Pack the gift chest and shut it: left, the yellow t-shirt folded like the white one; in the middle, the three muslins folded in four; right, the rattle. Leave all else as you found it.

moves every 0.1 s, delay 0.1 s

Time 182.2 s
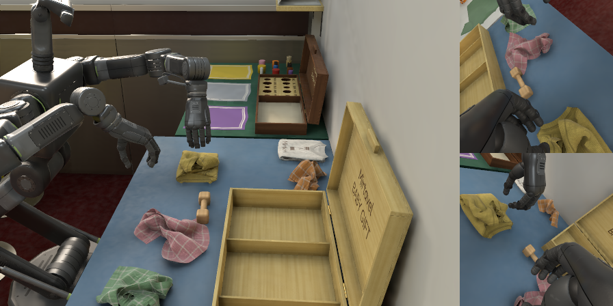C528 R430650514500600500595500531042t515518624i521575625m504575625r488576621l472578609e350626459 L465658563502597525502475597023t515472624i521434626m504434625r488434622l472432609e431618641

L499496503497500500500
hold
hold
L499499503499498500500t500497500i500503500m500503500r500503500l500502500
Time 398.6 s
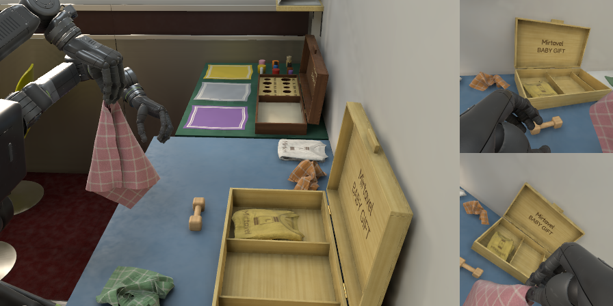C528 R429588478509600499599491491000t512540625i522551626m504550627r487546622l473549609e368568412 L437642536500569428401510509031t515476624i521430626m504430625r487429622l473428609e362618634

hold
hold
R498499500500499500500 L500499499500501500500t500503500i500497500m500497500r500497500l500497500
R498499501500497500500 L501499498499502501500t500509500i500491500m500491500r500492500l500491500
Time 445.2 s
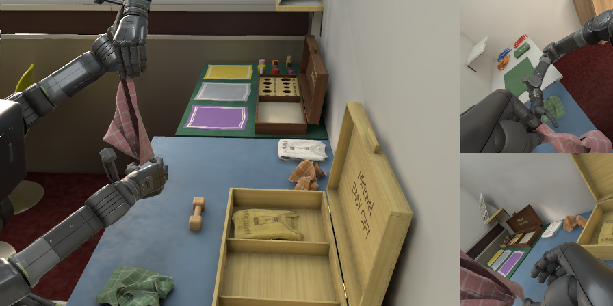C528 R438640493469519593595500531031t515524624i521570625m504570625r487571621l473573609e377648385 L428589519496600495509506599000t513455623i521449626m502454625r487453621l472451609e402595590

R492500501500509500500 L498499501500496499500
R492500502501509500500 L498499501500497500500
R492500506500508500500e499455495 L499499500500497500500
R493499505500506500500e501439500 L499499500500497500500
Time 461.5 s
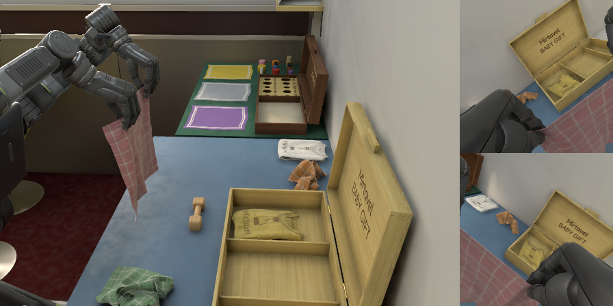C528 R431610493508598515599490507000t514542625i522551626m504550625r487547622l473549609e377578409 L435610539506598484403510523000t515455624i521448626m503456625r487453621l472451609e381599618

Rt501507498i499493498
Rt501506498
Ri498494498
Rt501505498
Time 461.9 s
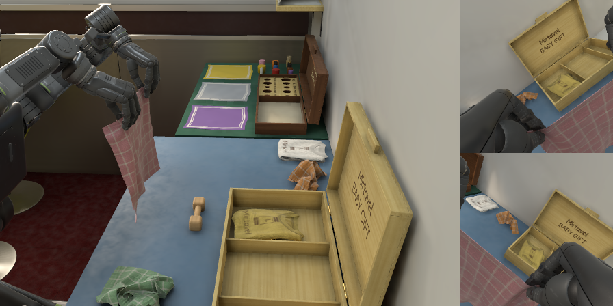C528 R431610493508598515599490507000t514541625i522550626m504550625r487547622l473549609e377578409 L435610539506598484403510523000t515455624i521448626m503456625r487453621l472451609e381599618

Rt501505499m500499500
R498499497
R498499495
R498499494i500495498
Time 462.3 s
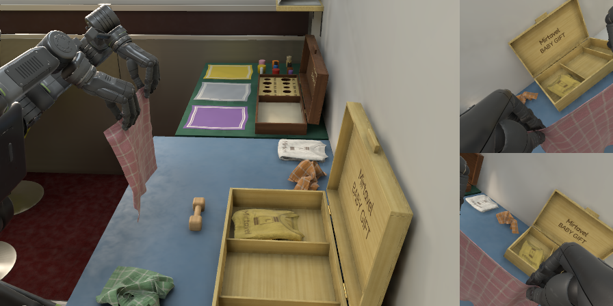C528 R431610492509598515599490507000t514540626i521551626m504550626r487547622l473549609e377579408 L435610539506598484403510523000t515455624i521448626m503456625r487453621l472451609e381599618

R499499494
R499499493t501506498
R498499493
R498499492
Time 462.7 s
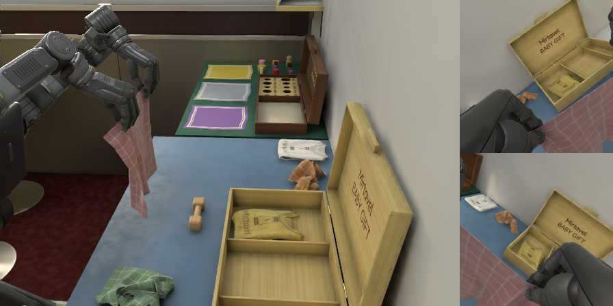C528 R431610491509598516599490507000t515539626i522550625m504550626r487547622l473549609e377579407 L435610538506598484403510523000t515455624i521447626m503456625r487453621l472451609e381599618

R498499492t500507498i499496499
R498499492
R499499492
R499499492
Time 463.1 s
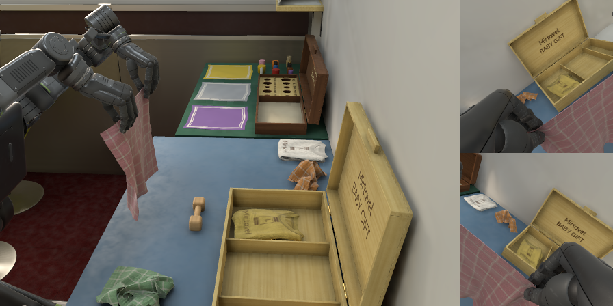C528 R430610488509598516599490507000t517538626i522552626m504550626r487547622l473549609e376580405 L435610538506598484403510523000t515455624i521447626m503456625r487453621l472451609e381599618

R499499492
R498499493
hold
hold
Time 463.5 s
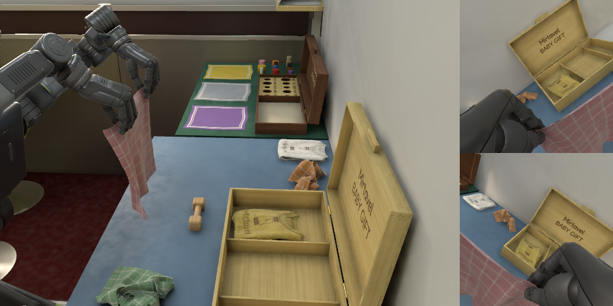C528 R430610487509598516599490507000t516539626i522551626m504549625r487547622l473549609e375580403 L435610538506598484403510523000t515455624i521447626m503456625r487453621l472451609e381599618

hold
hold
hold
hold
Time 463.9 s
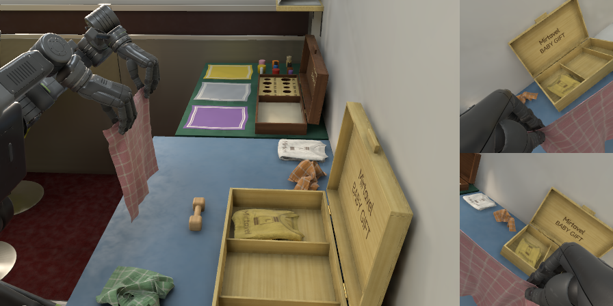C528 R430610487509598516599490507000t516539626i522551626m504549625r487547622l473549609e375580403 L435610538506598484403510523000t515455624i521447626m503456625r487453621l472451609e381599618

hold
hold
hold
hold
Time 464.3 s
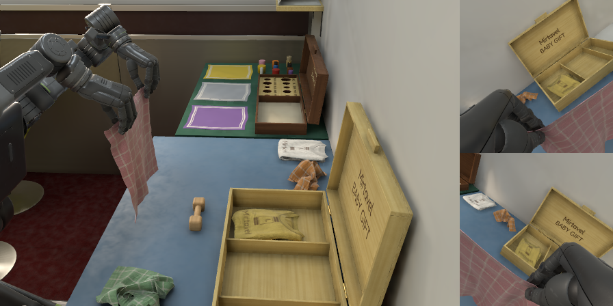C528 R430610487509598516599490507000t516539626i522551626m504549625r487547622l473549609e375580403 L435610538506598484403510523000t515455624i521447626m503456625r487453621l472451609e381599618

hold
hold
hold
hold
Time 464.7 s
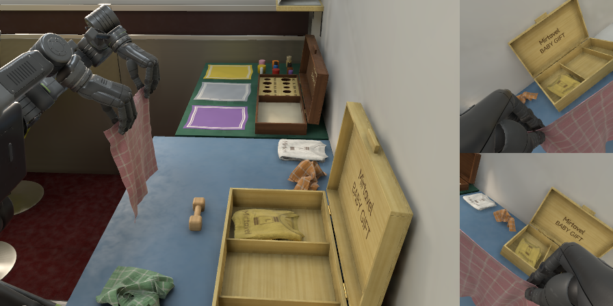C528 R430610487509598516599490507000t516539626i522551626m504549625r487547622l473549609e375580403 L435610538506598484403510523000t515455624i521447626m503456625r487453621l472451609e381599618

hold
hold
hold
hold
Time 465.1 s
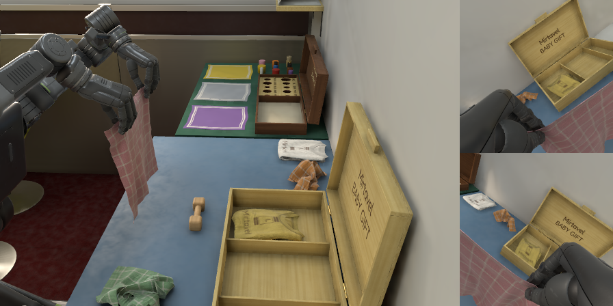C528 R430610487509598516599490507000t516539626i522551626m504549625r487547622l473549609e375580403 L435610538506598484403510523000t515455624i521447626m503456625r487453621l472451609e381599618

hold
hold
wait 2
R499499496
R499499494
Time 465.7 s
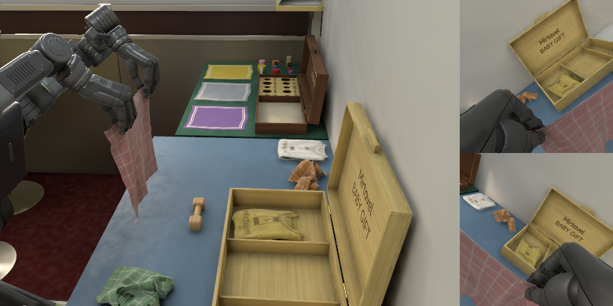C528 R430610487509598516599490507000t516539626i522551626m504549625r487547622l473549609e375580403 L435610538506598484403510523000t515455624i521447626m503456625r487453621l472451609e381599618

R499500492
R498500492
R498499492
R498499492
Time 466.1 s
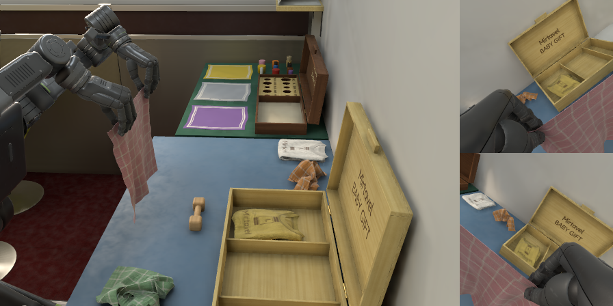C528 R430610485509598516599490507000t517538626i522552626m504549625r487547622l473549609e375581402 L435610538506598484403510523000t515455624i521447626m503456625r487453621l472451609e381599618

R499499491
R499499491
R499499491
R498499492
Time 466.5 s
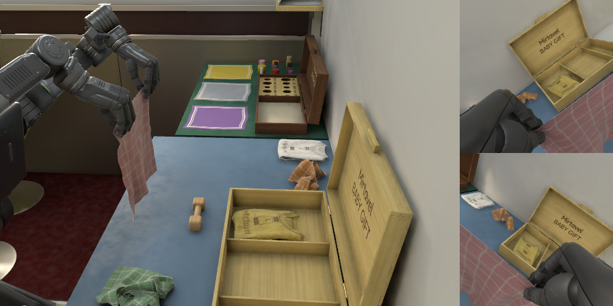C528 R430610482509598516599490507000t517539626i522551626m504550626r487547622l473549609e373582400 L435610538506598484403510523000t515455624i521447626m503456625r487453621l472451609e381599618

R498499495
hold
hold
hold
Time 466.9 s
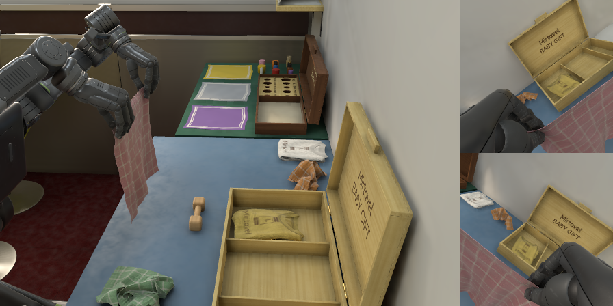C528 R430610481509598516599490507000t517539626i522551626m504550626r487547622l473549609e373582399 L435610538506598484403510523000t515455624i521447626m503456625r487453621l472451609e381599618

hold
Rt499513496i499491497m500498499
Rt500524491i498485494m500495497
Rt502534484i497480491m501492496
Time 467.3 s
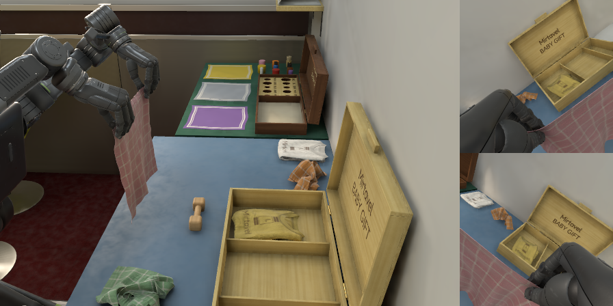C528 R430610481509598516599490507000t517540625i523551626m504549625r487547622l473549609e373582399 L435610538506598484403510523000t515455624i521447626m503456625r487453621l472451609e381599618

Rt502535482i495479490m501492496
hold
hold
hold
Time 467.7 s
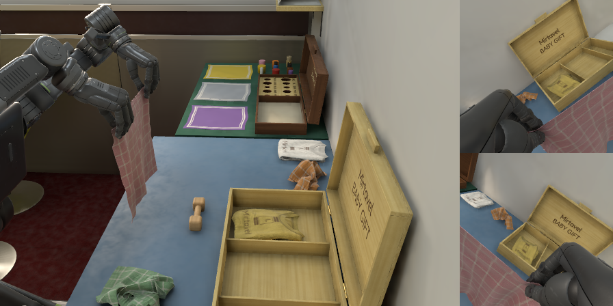C528 R430610481509598516599490507000t518542625i522551626m505547624r487547622l473549609e373582399 L435610538506598484403510523000t515455624i521447626m503456625r487453621l472451609e381599618

hold
hold
hold
hold
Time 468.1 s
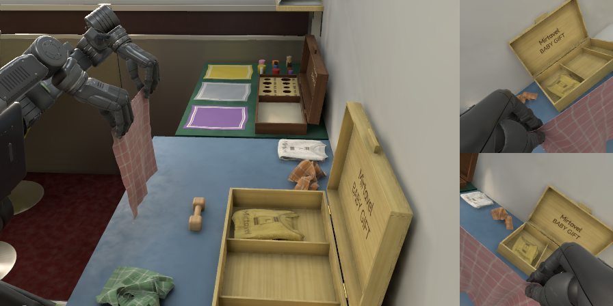C528 R430610481508598516599490507000t518542625i522551626m505547624r487547622l473549609e373582399 L435610538506598484403510523000t515455624i521447626m503456625r487453621l472451609e381599618

hold
hold
hold
B500503500
B500512500
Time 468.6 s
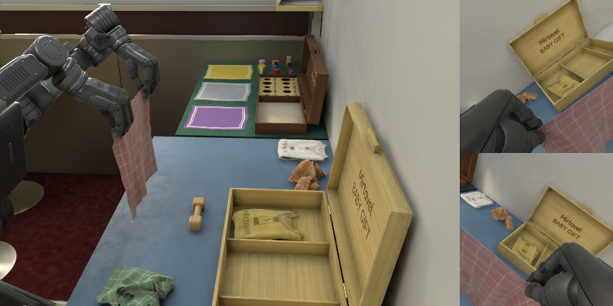C528 R430610481508598516599490507000t518542625i522551626m505547624r487547622l473549609e373582399 L435610538506598484403510523000t515455624i521447626m503456625r487453621l472451609e381599618

L499499502 B500525500
B500537500
R500499505 B500546501
B500553501
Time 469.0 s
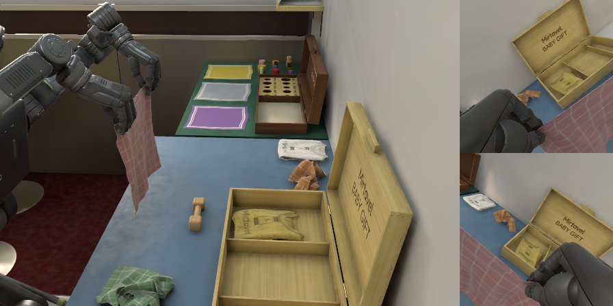C528 R431610492508598516599490507000t518542625i522551626m505547624r487547622l473549609e375582414 L436610549506599484403510523000t515455624i521447626m503456625r487453621l472451609e382599633

B500557500
B500559500
B500558500
B501554501
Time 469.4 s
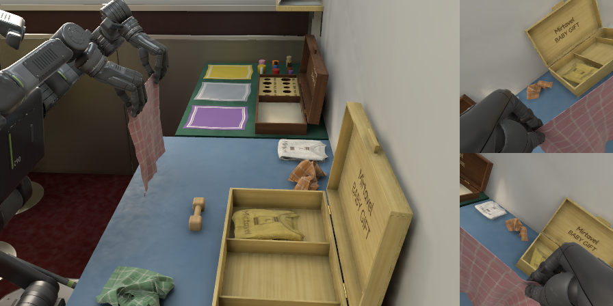C528 R433610514508598516599490507000t518542625i522551626m505547624r487547622l473549609e376582432 L438610572506598484403510523000t515455624i521447626m503456625r487453621l472451609e384599651

B501548501
B500540500
B500529500
B500518500
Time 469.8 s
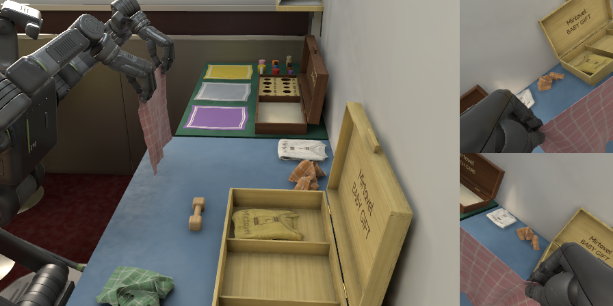C528 R435610537508598515599490507000t518542625i522551626m505547624r487547622l473549609e378583453 L440610594506598483403510523000t515455624i521447626m503456625r487453621l472451609e386599672

hold
hold
hold
hold
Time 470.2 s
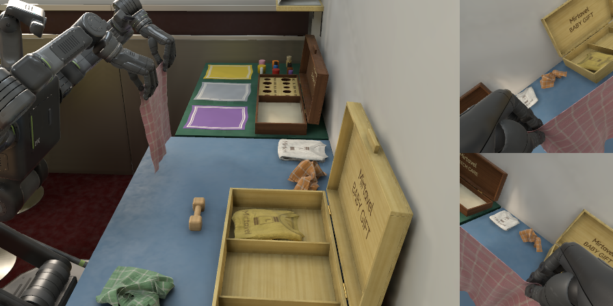C528 R435610539508598516599490507000t518542625i522551626m505547624r487547622l473549609e378583457 L440610597506598484403510523000t515455624i521447626m503456625r487453621l472451609e386598676

hold
hold
hold
hold
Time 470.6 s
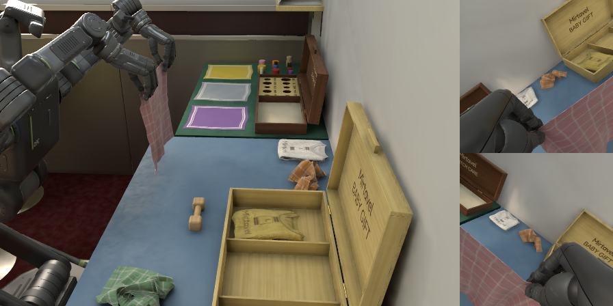C528 R435610540508598516599490507000t518542625i522551626m505547624r487547622l473549609e379582458 L440610597506598484403510523000t515455624i521447626m503456625r487453621l472451609e386599677

R499499498 L499499498
R499499499 L499499499
hold
R498499499
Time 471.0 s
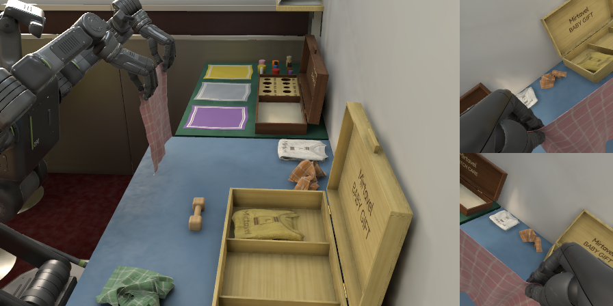C528 R435610540508598516599490507000t518542625i522551626m505547624r487547622l473549609e379582458 L440610597506598484403510523000t515455624i521447626m503456625r487453621l472451609e386599676

R497500500500502500500 L501499501500502500500
R496501501500504500500 L503500500500504500500
R494502502499506500500 L506501500501506499500
R492502503499508500500 L508503500501508499500
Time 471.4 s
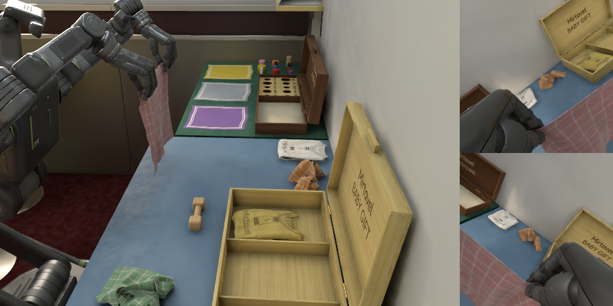C528 R434610541509598515599491503000t518542625i522551626m505547624r487547622l473549609e379581460 L441610597506599484404510526000t515455624i521447626m503456625r487453621l472451609e387600677

R491503505498510499500 L510504500501510500500
R490504506498512499500 L511504500501511500500
R489504507499513500500m500494496 L512504499501512499500
R490504507499512500500 L512504498500512499500
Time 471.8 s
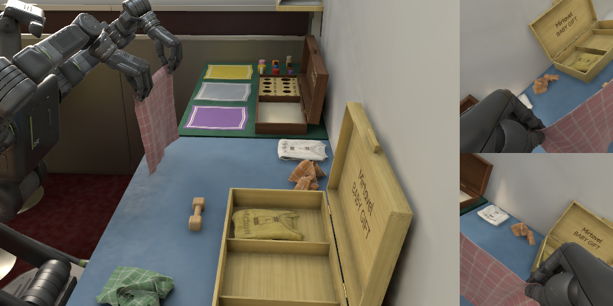C528 R431612543512599511599490488000t518542625i522551626m505547624r487547622l473549609e379576465 L446612597504599485409509540000t515455624i521448626m503456625r487453621l472451609e389603676

R490504507499512500500 L512504498500512499500
R490504507500512500500 L511504498500512500500
R490504508500512500500 L511504498500512500500
R490504508500512500500 L511504496500512500500
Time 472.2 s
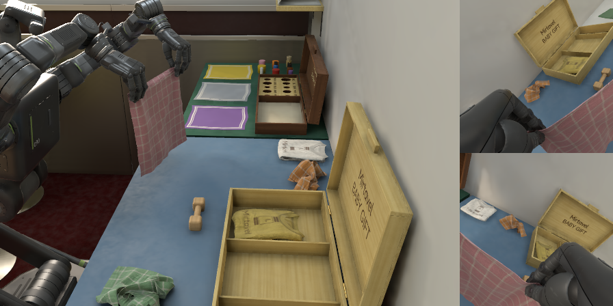C528 R427614546513599509595490471000t518542625i522552626m504547624r487547622l473549609e379572473 L451614597501599485417510555000t514455624i521448626m503455625r487453621l472451609e392606675

R490504509500512500500e498488522 L511504496500512499500
R491504509500512500500 L511504496500512499500e508504494
R491504509500512500500 L510504496500512500500e508502493
R491504509500512500500 L510503495500512500500
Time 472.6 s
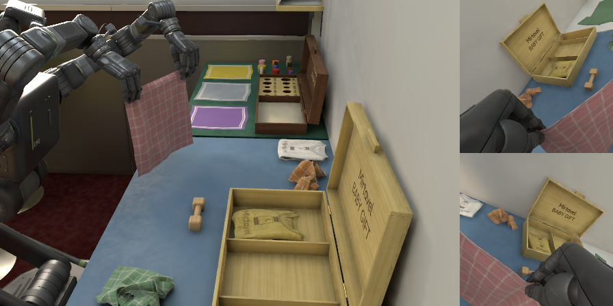C528 R424616551515599506589490455000t518543625i522552626m504547624r487547622l473549609e378567482 L456617596499599484429510569000t514454623i521448626m503455625r487453621l472451609e396607672

R492504510500512500500 L510504495500512500500
R493504510500512500500 L509505494500512500500
R493504511500512500500 L509504495500512500500
R492504511500512500500 L509504494500512500500
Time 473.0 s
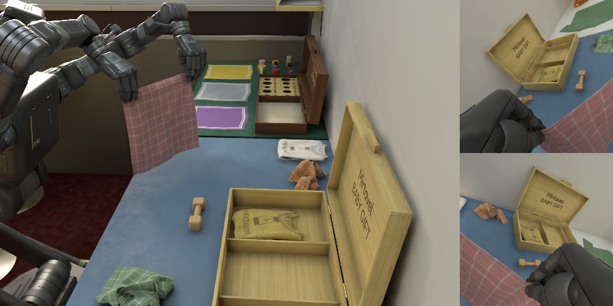C528 R421618554515599504581490442000t518543625i522552626m504547624r487547622l473549609e379565490 L460618594496599485440510579000t514454623i521448626m503455625r487453621l472451609e399609669

R492505511500512500500 L508504493500512499500
R494504511500511500500 L507504493500512499500
R495503510500510500500 L506503493500510500500
R495503508500508500500t501533483 L505502494500508500500
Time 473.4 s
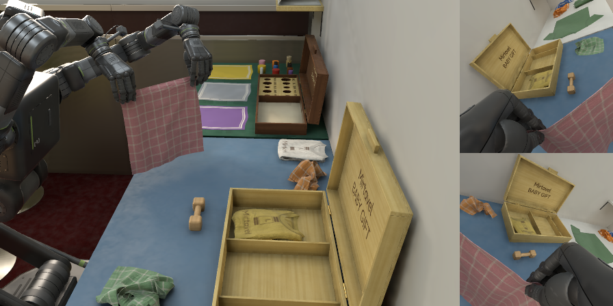C528 R419621559516599501569490429000t518543625i522552626m504546624r487547622l473549609e379564500 L464621592494599485455510589000t514454623i521448626m503455625r487453621l472451609e404610664

R496502505500506500500 L503501495500506500500
R497500503501504500500 L501500497500504500500
R498499501
R498499500500500500500
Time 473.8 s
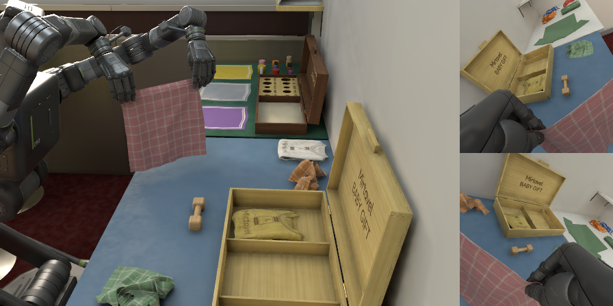C528 R418622562516599500562490422000t518543625i522552626m504546623r487547622l473549609e380564506 L466622590492599486464511593000t514454623i521448626m503454625r487453621l472451609e407611660

hold
R499499499
hold
L499499499
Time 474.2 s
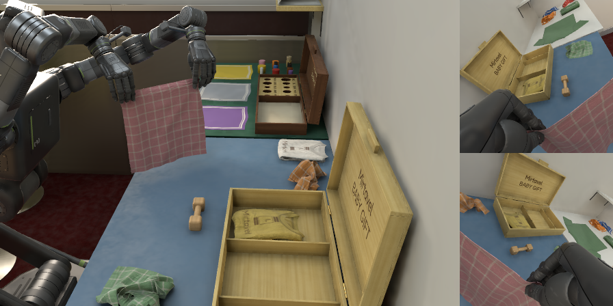C528 R418622563516599500562490422000t518543625i522552626m504546623r487547622l473549609e380564506 L466622590493599486464511593000t514454623i521448626m503454625r487453621l472451609e407611660

hold
hold
R499501497 L500501498
R501504495500501500500 L501504496501500499500
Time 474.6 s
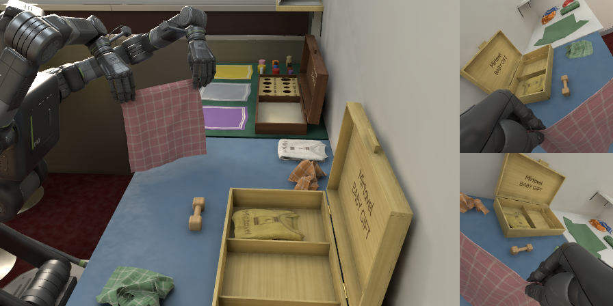C528 R418622563516599500562490422000t518543625i522552626m504546623r487547622l473549609e380564506 L466622590493599486463511592000t514454623i521448626m503454625r487453621l472451609e407611660

R503508493499502500500 L502508493501499499500
R504511491499502501500 L504510490501498499500
R505513488 L505512488501498499500
R507512485500501501500 L507512485501499499500e504501493
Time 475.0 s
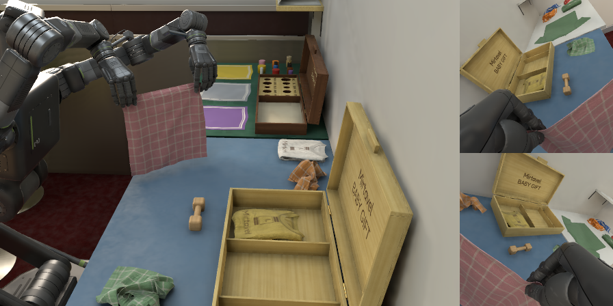C528 R420626560515599498561490421000t518543625i522552626m504546623r487547622l473549609e382566504 L468626588494599487462510592000t514454623i521448626m503454625r487453621l472451609e409613658

R508510482501501501500 L508511483
R509508481501501501500 L509507481502500500500
R509506480502500501500e502504483 L509506480503500500500
R509505479502500501500 L510504480503500500500
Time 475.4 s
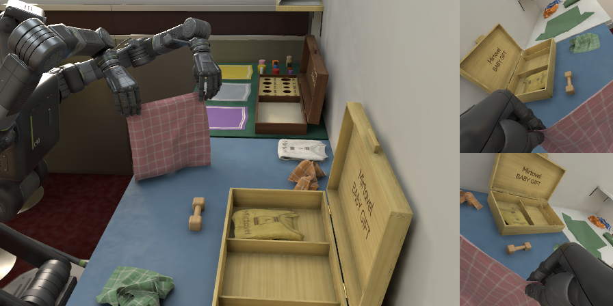C528 R423630554513599499560491420000t518543625i522552626m504546623r487547622l473549609e384567500 L471630582494599488461508592000t514454623i521448626m503454625r487453621l472451609e411613654

R509505479502500501500 L510505480502500501500
R510506480502500501500 L509505480502500501500
R510508481502500502500 L509508481502500500500
R509508481 L509508481502500500500
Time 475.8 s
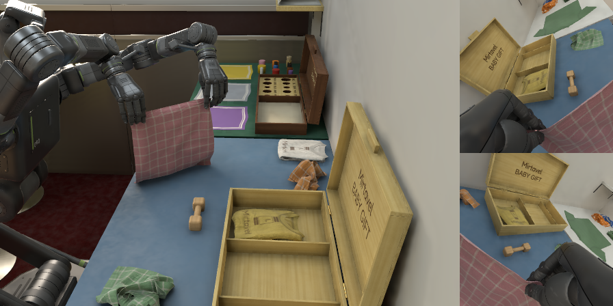C528 R428633545511599502560495420000t518543625i522552626m504546623r487547622l473549609e385570489 L476633573493599492461504592000t514454623i521448626m503454625r487453621l472451609e416612643

R508510482502501501500 L509510482502500500500
R508511482 L508510482502500500500
R508512482501500501500 L508512482502500500500
R508512483501500501500 L508512483
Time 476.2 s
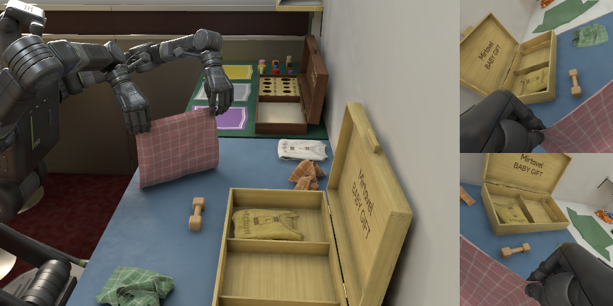C528 R432638537509599504560498420000t518543625i522552626m504546623r487547622l473549609e386574482 L481638565492600495461501592000t514454623i521448626m503454625r487453621l472451609e419613634

R508512483 L508512484501500500500
R508512483501500500500 L508512484
R508513484 L508513484501500500500e503502477
R507513484 L508514484
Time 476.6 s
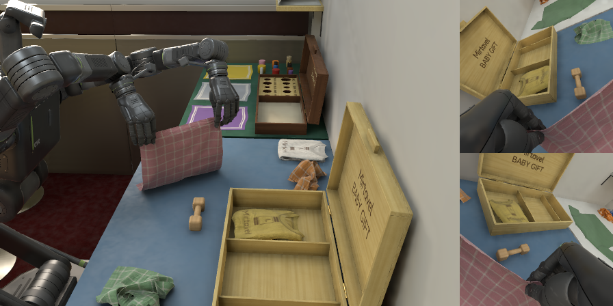C528 R436644530508599506560500420000t518543625i522553626m504546623r487547622l473549609e388578476 L485644558491600496461500592000t514454623i521448626m503454625r487453621l472451609e421615625

R507514485e501506491 L507513485
R507514485 L507514486
R507514485 L507514486
R507514486 L507514486
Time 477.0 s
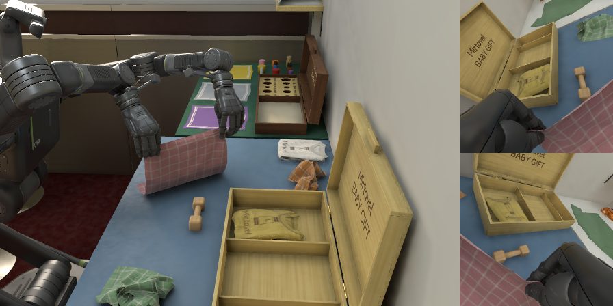C528 R440650524508599506560500420000t518543625i522553626m504546623r487547622l473549609e388581472 L488650552491600497461499592000t514454623i521448626m503454625r487453621l472451609e422617616

R507515486 L507515486
R507515487 L507514486
R505513488 L505513488
R504511490 L504511491
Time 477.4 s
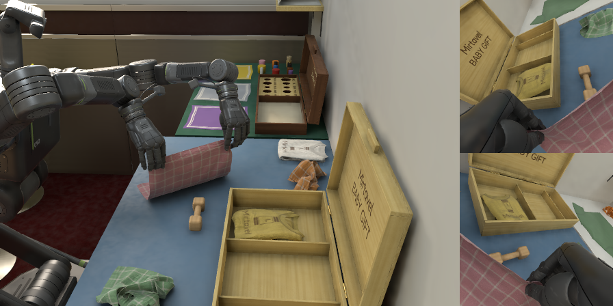C528 R444657518508599506560500420000t518543625i522553626m504546623r487547622l473549609e389585469 L492657546491600497461499592000t514454623i521448626m503454625r487453621l472451609e421620604

R503508493 L502508494
R501505496 L500505496e493500471
R500502498 Le494500480
hold
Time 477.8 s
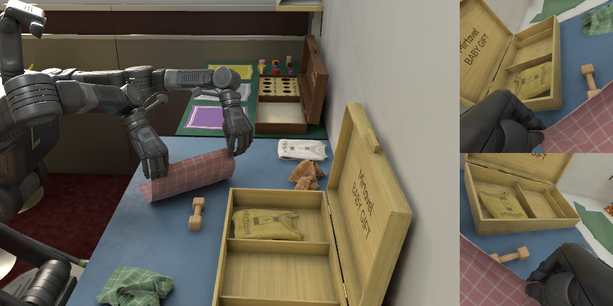C528 R445660515508599506560500420000t518543625i522553626m504546623r487547622l473549609e390586467 L494660543491600497461499592000t514454623i521448626m503454625r487453621l472451609e419621595

R499499501
hold
hold
hold
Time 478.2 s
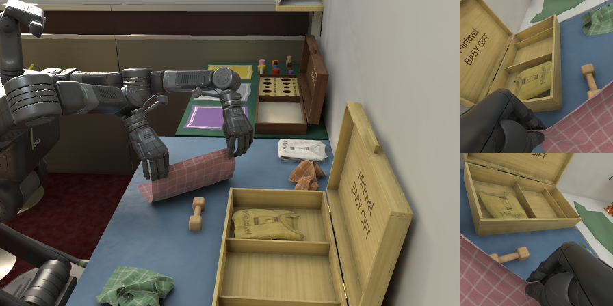C528 R445660515508599506560500420000t518543625i522553626m504546623r487547622l473549609e390586467 L494660543491600497461499592000t514454623i521448626m503454625r487453621l472451609e419621593

hold
R498499503 L497499504e504504512
R496499506 L495499506499500500500e508508529
R494499510499500500500 L494499511e508510539
